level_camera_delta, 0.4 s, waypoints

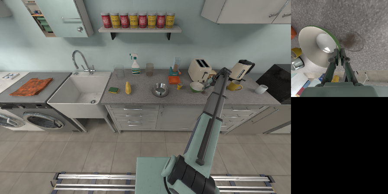R 615 696 747, -29 95 14, 85 32 -42, 5. Base. Head 0 48. Camera 761, 0 74 67, 100 0 0

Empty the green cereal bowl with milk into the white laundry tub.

R500487500500500500495
